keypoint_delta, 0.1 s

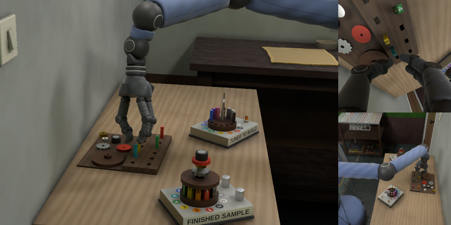R -84 628 1556, 0 95 -31, 77 -20 -60, 21, tips 0 -14 177, 15 20 178, -15 39 178. Base. Camera 718, 1 33 94, 100 -4 0

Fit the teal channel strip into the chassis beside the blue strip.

R500502500497500503503498497t500500499i500500500m500500500
